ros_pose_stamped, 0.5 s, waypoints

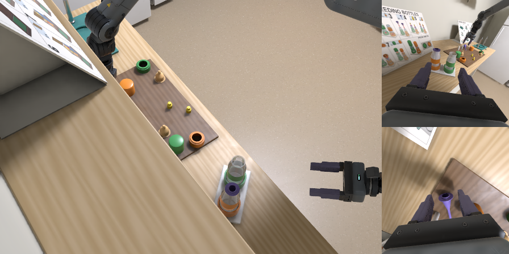R 371 -686 60, 19 -4 -98, -93 -33 -17, 60. L 378 43 181, 33 -92 -21, -94 -34 0, 66. Base. Camera 977 -1 1197, -47 -27 -84, -50 86 1
right_pose: {position: {x: 0.3713, y: -0.6865, z: 0.0596}, orientation: {x: -0.809, y: 0.579, z: -0.090, w: 0.041}}
right_gripper: {position: 0.0597}
left_pose: {position: {x: 0.3782, y: 0.0435, z: 0.1806}, orientation: {x: 0.637, y: -0.448, z: 0.514, w: 0.360}}
left_gripper: {position: 0.0660}
base: {forward: 0.0000, left: 0.0000, turn_left: 0.000}

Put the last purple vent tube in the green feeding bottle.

right_pose: {position: {x: 0.3762, y: -0.6866, z: 0.0375}, orientation: {x: -0.810, y: 0.577, z: -0.100, w: 0.032}}
left_pose: {position: {x: 0.3786, y: 0.0436, z: 0.1807}, orientation: {x: 0.637, y: -0.448, z: 0.514, w: 0.360}}
base: {forward: 0.0000, left: 0.0001, turn_left: 0.000}
